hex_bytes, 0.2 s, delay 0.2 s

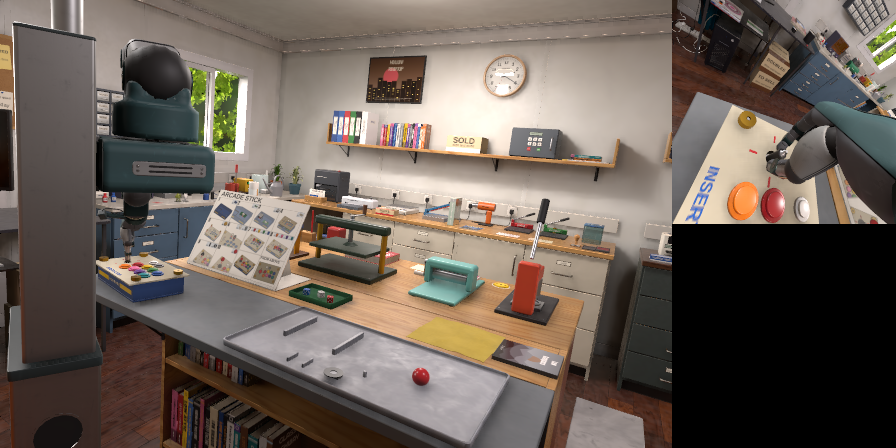R -602 372 1312, 0 100 0, -46 0 89, 8, tips 16 31 124, 15 62 126, 7 45 63. Base. Camera 452, 1 16 99, 100 -9 0

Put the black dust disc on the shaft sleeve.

800800800800800800DB880080080080080080080080081C800800800
